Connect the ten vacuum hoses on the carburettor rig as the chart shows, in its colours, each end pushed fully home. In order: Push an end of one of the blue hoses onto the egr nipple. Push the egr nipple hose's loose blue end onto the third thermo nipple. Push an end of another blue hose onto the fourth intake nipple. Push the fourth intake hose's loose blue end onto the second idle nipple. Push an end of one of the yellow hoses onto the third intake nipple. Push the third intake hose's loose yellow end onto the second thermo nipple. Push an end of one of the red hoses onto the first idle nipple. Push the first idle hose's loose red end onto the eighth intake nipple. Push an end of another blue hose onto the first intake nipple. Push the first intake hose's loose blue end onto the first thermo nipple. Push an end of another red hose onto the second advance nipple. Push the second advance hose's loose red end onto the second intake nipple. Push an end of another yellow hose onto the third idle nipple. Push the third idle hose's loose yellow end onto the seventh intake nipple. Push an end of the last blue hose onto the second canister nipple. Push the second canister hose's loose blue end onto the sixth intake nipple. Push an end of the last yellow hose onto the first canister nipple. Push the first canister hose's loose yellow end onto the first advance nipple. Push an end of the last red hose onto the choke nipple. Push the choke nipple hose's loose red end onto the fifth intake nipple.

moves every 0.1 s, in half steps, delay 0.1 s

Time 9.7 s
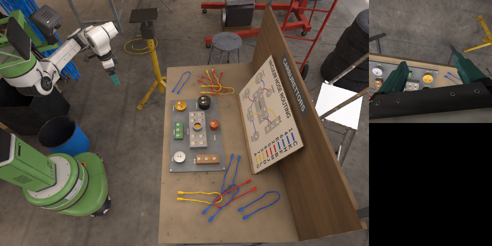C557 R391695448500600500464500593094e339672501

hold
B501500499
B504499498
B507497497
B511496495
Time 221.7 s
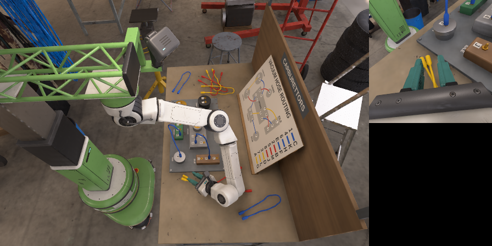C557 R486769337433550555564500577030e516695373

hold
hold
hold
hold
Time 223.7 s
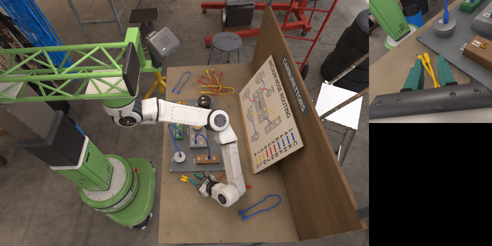C557 R488769335434553553563500578030e516695373

R532498475483494475500e509466515
R529500476479494473500e510464522
R530500479479494473500
R531500477479492473500
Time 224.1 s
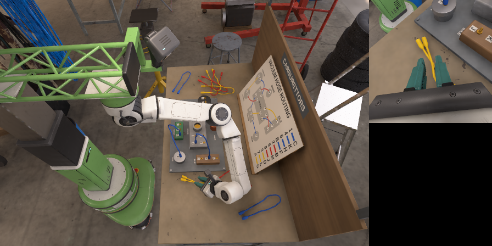C557 R495769330444571543560499580022e518688376

R533496473481492474500
R537496471486494482500
R539494472491496488500
R525496483494498494500
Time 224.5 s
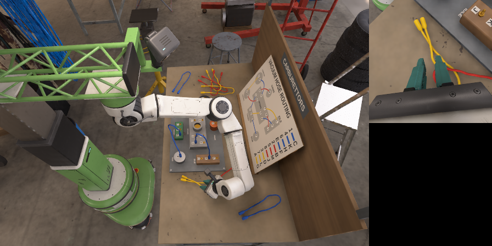C557 R502769324454584531556500583022e519684380

hold
hold
hold
hold
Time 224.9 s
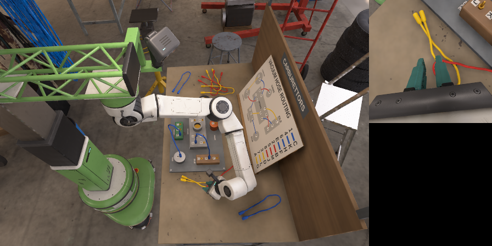C557 R505768323456585529555500583022e519683380

hold
hold
hold
hold
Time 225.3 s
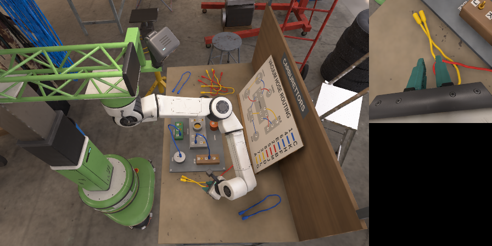C557 R504768323456585529555500583022e519683380

hold
hold
hold
hold
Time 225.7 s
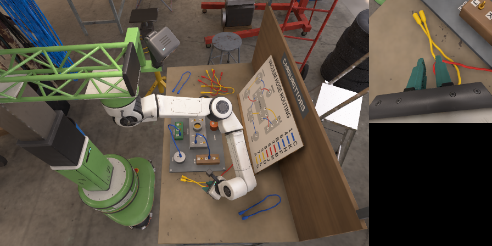C557 R504768323456585529555500583022e519683380

hold
hold
hold
hold
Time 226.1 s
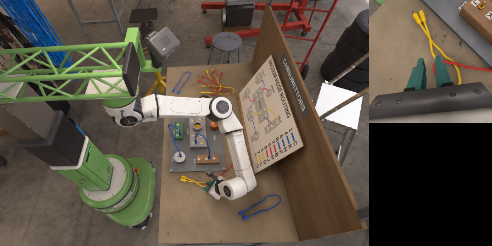C557 R504768323456585529555500583022e519683380

hold
hold
hold
hold
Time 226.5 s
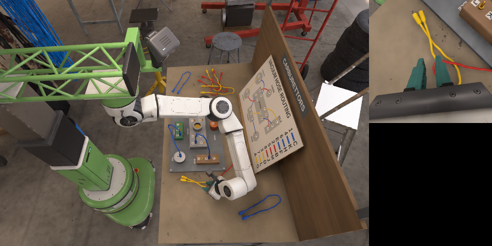C557 R504768323456585529555500583022e519683380

hold
hold
hold
hold
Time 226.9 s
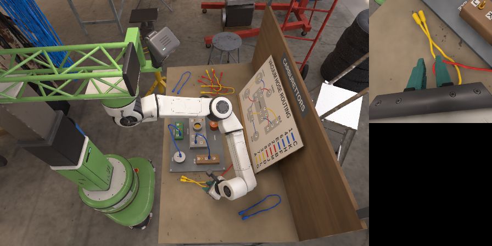C557 R504768323456585529555500583022e519683380

hold
hold
hold
hold
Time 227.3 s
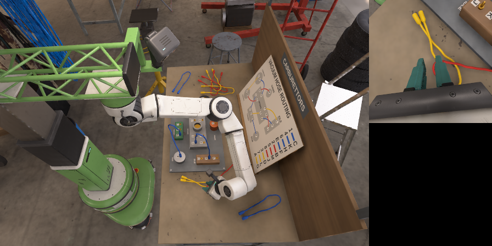C557 R504768323456585529555500583022e519683380

hold
hold
hold
hold
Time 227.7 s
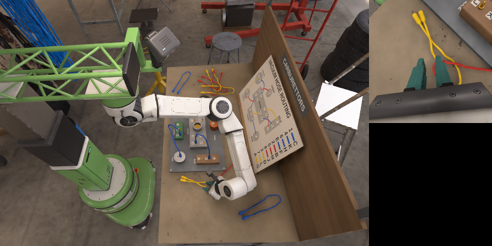C557 R504768323456585529555500583022e519683380

hold
hold
hold
hold
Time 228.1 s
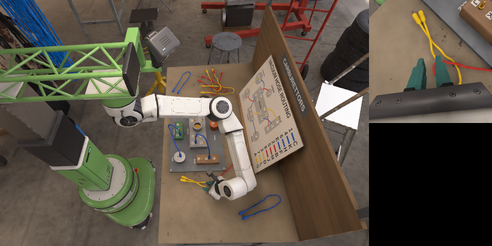C557 R504768323456585529555500583022e519683380

hold
hold
hold
hold
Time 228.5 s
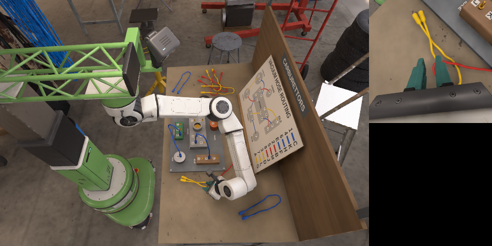C557 R504768323456585529555500583022e519683380

hold
hold
hold
hold
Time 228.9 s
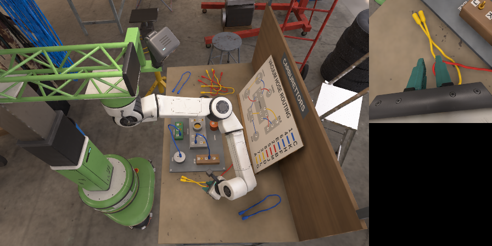C557 R504768323456585529555500583022e519683380

hold
hold
hold
hold
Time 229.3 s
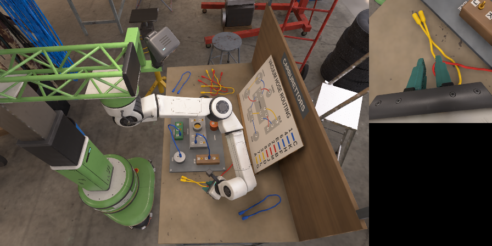C557 R504768323456585529555500583022e519683380

hold
hold
hold
hold
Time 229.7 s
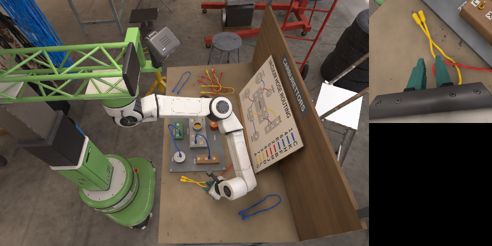C557 R504768323456585529555500583022e519683380

R499500502501498498494
R489510507501488498500
R479520515498474499500e491512537
R476524516500466500500
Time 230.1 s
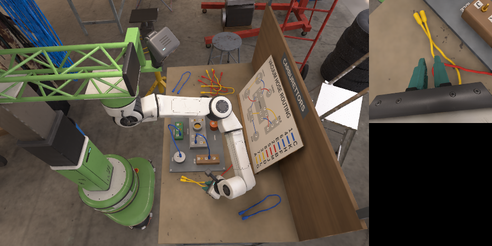C557 R503770324455585527550500586016e519684381

R480522513500464500500
R480528513500470500500
R482534514500478500500
R488534509502488501500
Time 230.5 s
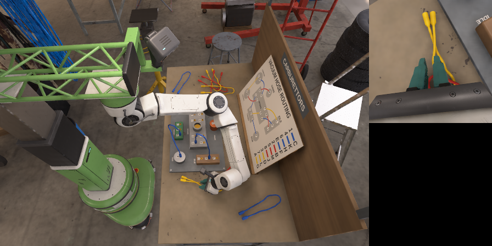C557 R499776327450585515529500596016e516688390

R495530504500496500497
R501518503500500500500
hold
R501500503
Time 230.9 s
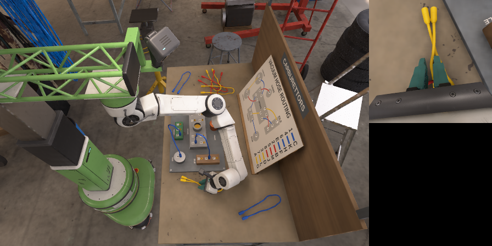C557 R498781328449585514526499597016e514692392

R499500502500500500485
hold
hold
hold
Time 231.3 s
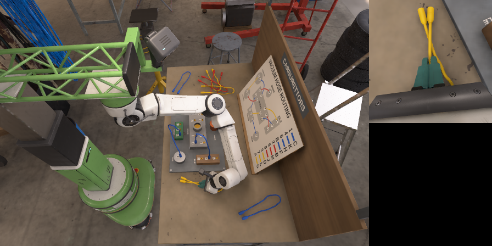C557 R498781328449585514526499597004e514692392

R500496500
R503484499501500506500
R504472498503500514500e506490490
R503470499505500522500
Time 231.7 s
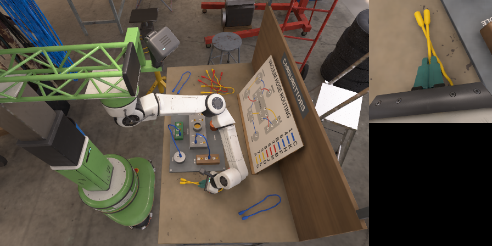C557 R498779328447583514525499597004e514692392

R500472500506500528500
R500474500509500531500
R498472499509500531500
R500470500508500529500
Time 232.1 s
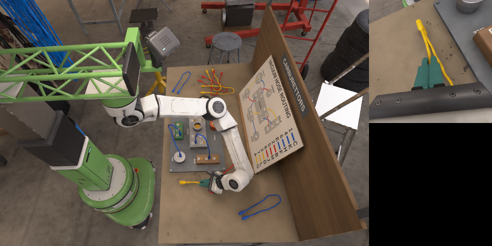C557 R498773328431570519526500597004e515693387

R504470498507500523500
R501480487503492514500
R499492476500484504500
R499498471500476500500e495504511
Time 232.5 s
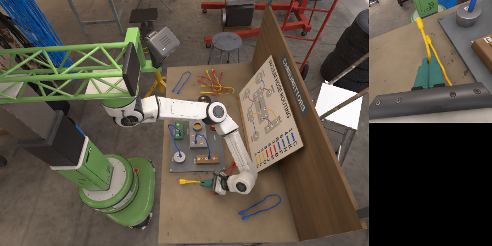C557 R499768326421559518522500598004e515696383

R499500471500472500500
R499500471500474500500
R499502471498478499500
R498512480499486490500
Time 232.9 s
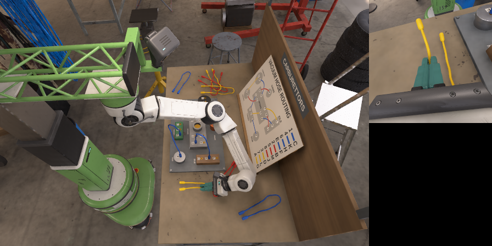C557 R499768319420559502502500600004e513698386

R497526493500494481500
R498530499500500474500
R500528500500500469500e505478515
R502526501501500468500
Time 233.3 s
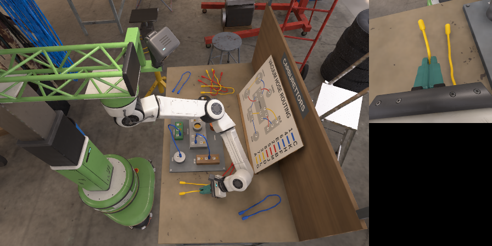C557 R498773318429570500500500600004e513698388

R501526503500500469500
R497526501499500478500
R496522500500500488513
R497514501
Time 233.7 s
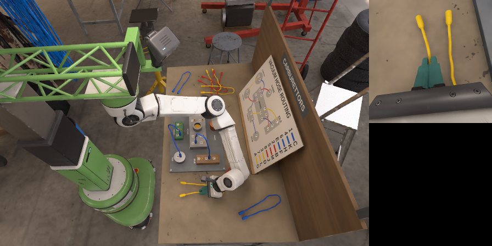C557 R498779319443582500500500600004e513694391

R498504499
hold
hold
hold
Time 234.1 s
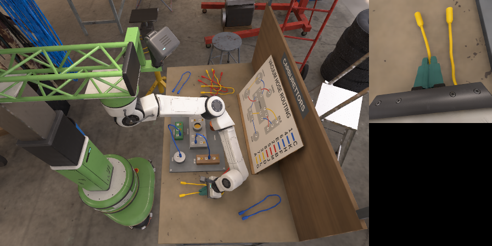C557 R498780319444583500500500600004e513695390

hold
hold
R500496500
R499478502
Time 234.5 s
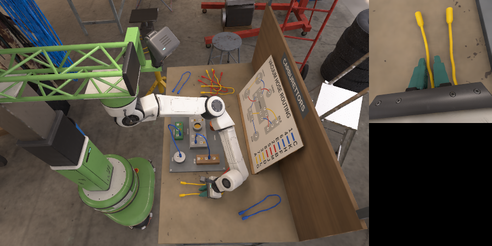C557 R498780319444583500500500600017e513695390

R496460502500502500512
R486456508503514507500e512470496
R474464515506526513500
R471476517506532518500
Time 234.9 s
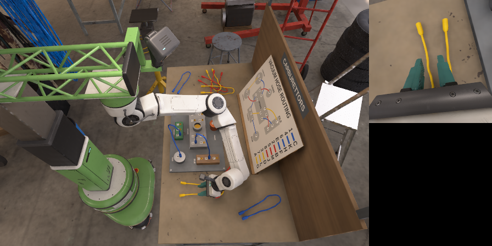C557 R496773320442581505506498600029e515691391

R471486517506532520500
R471492517505532522500
R471492517505532522500
R465492518503528521500
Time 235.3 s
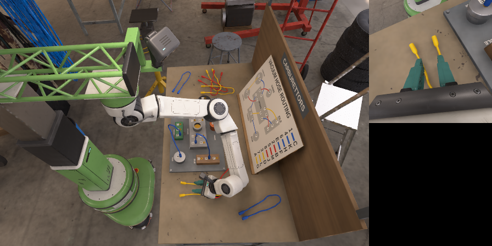C557 R490770323434571522530497595029e516691384

R462494519503522521500
R473496514501512513500
hold
hold
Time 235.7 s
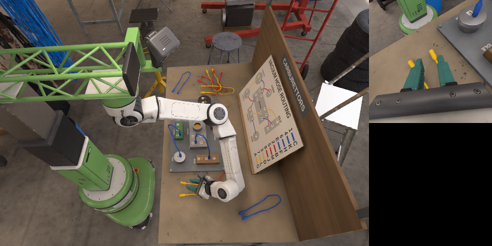C557 R483769327430563533542500591029e516694380

hold
R503484495500490500500e503488511
R506472490499478502500e501486524
R510472487499470502500
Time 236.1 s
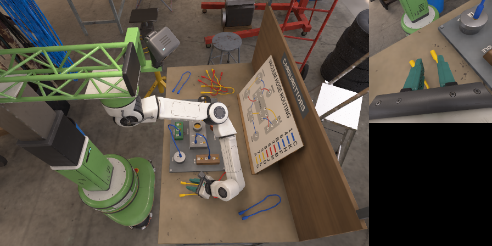C557 R484767326428563529538500593029e516694381

R508480486498466503500
R510488485499464506500
R512494484499464509500
R512502484501466510500
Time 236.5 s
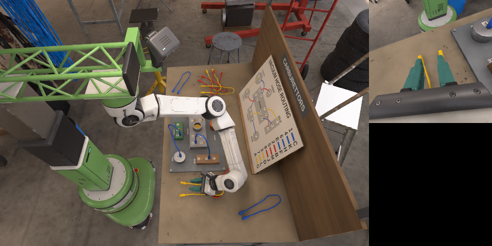C557 R486763323421561510514502599029e514694390

R508506484501466513500
R499512483503468514500e479530522
R489518484501470513500e478532520
R478526486501478510500e479532515
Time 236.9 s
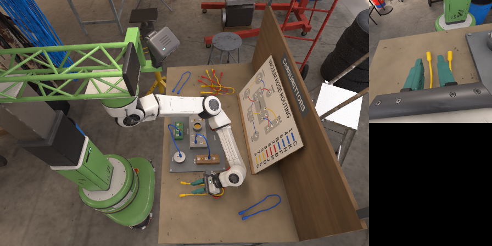C557 R487765319416553491490500599029e510700395

R470530491500488507500
R477520495
hold
hold
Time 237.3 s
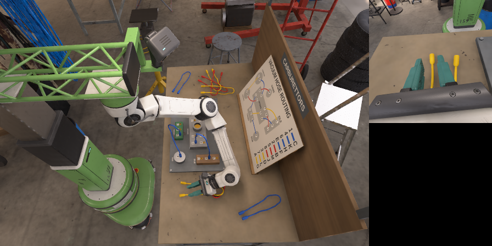C557 R483770318415550484482499598029e506706397

R500500500
hold
R488506497500504500500
R465520495498508499500
R453530492498508499500
R457534494501506498500
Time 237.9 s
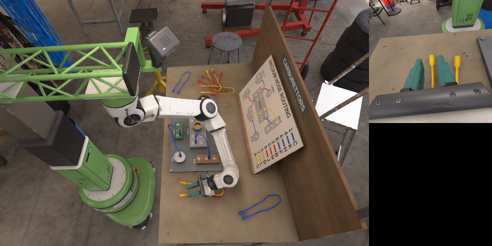C557 R479772317414550487485500599029e506707396

R468534494500504500500
R479530496e496514488
R489520498
R496510500
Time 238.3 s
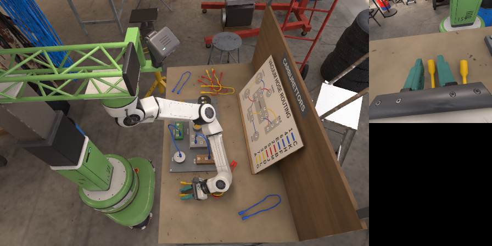C557 R472779316414550489488500599029e504712393

hold
R497502501
R497502501501500498470
hold
hold
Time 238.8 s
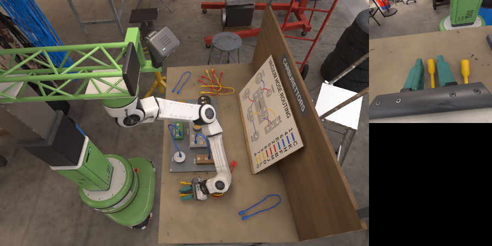C557 R472780316414550489488500599029e504712393

hold
hold
hold
hold
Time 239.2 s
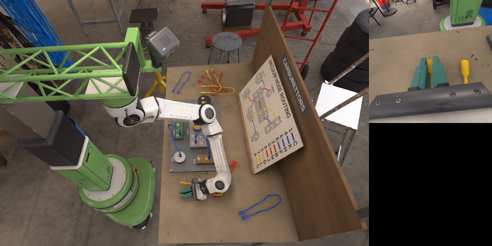C557 R472780316414550489488500599012e504712393

hold
R498496499
R498488499
R500472500499500497500
R502460501500500493500
R502448501502500489500
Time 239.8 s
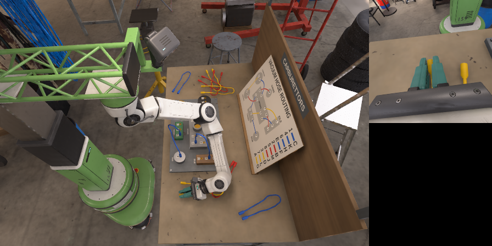C557 R471776316415552489488500599012e504710394

R503438499503500488500
R503428499502500485500e523440519
R504418500501500479500e528424520
R503412502501500475500
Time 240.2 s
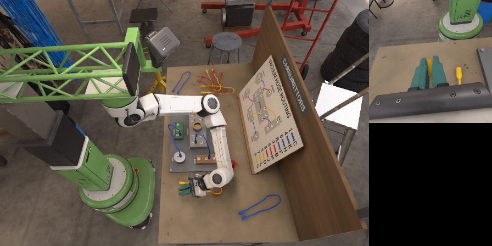C557 R472762316421561490488500599012e508701398

R503412502504500472500
R504416500505500470500
R507420500505500470500
R506422501504500472500e518406494
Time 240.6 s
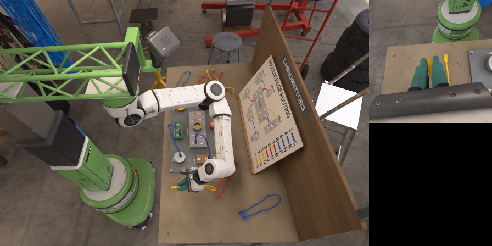C557 R473744316436576492488500599012e514682401

R504422500504500474500e514404492
R504424500505500477500e511412490
R504426500503500480500e503420492
R504426500502500485500
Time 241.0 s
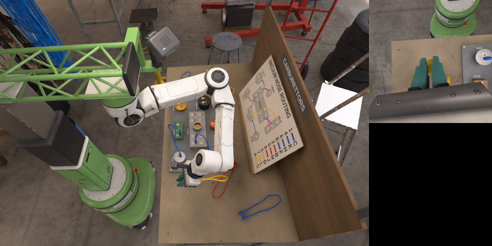C557 R474728316451587494487500599012e517663400

R502426501502500489500
R502424501501500494500
R502424501
R500428500e490454505
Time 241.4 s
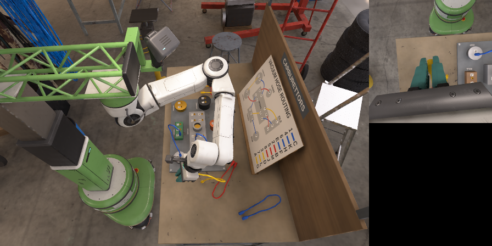C557 R475712316458591495487500599012e516649400

R498436499500502500500
R498446499
R500456500
R500464500
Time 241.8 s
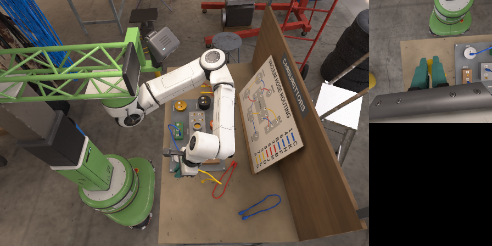C557 R475699316458591495488500599012e514641400

R500474500
R500484500
hold
hold
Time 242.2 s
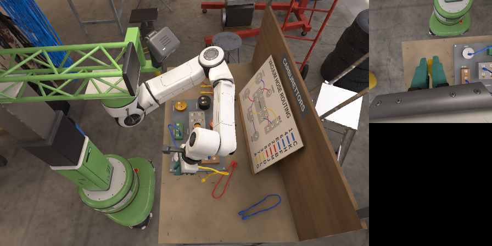C557 R475694316458591495488500599012e513638401

hold
hold
hold
hold
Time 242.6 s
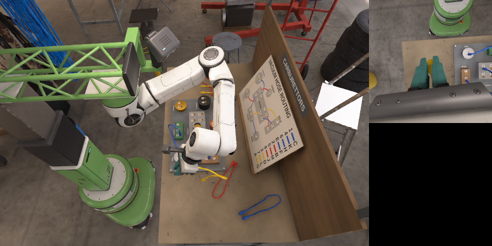C557 R475694316458591495488500599012e513638401

hold
R500498500
hold
hold
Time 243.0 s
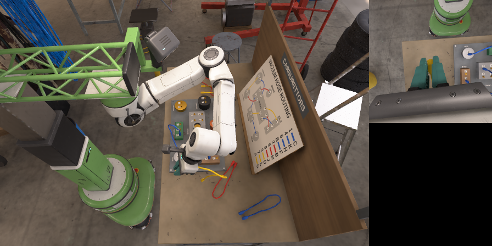C557 R475694316458591495488500599012e513638401

hold
hold
Re503510499
Re508528498
